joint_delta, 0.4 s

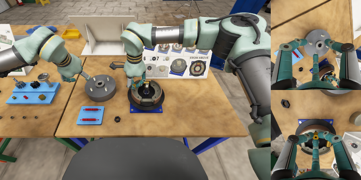R joints 99 11 -102 91 -110 95 -101, 494 2 126, 0 0 -100, 86 -50 0, 12, tips 0 -16 146, 14 7 146, -10 5 147. L joints 81 53 -75 121 -151 112 33, 521 259 165, 42 4 -91, 90 8 42, 56, tips 0 36 147, 31 -18 146, -31 -18 147. Torso joints 399. Base. Head 0 51. Camera 103 2 568, 63 0 -78, -1 -100 0

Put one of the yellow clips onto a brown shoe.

R498499500501500499500488t500507497i489494494m511496494 L500500500501500500500501t500500500i500500501m500500500 B500500500
